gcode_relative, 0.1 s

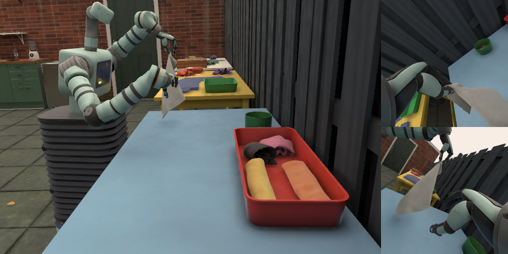R 519 -248 202, -2 61 -79, 35 75 56, 55, tips 13 5 104, 18 73 106, 3 73 106. L 492 -29 344, 12 5 -99, -93 -34 -13, 0, tips 13 -30 105, 18 -43 106, 3 -42 105. Base. Camera 771 -1546 425, -12 95 -29, 99 12 -4

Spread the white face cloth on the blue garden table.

T1 G91 G1 X0.0 Y0.0 Z0.0 A0.0 B0.0 C0.0 S55.4
T2 G91 G1 X-1.6 Y-2.1 Z-0.8 A0.0 B0.0 C3.8 S0.0
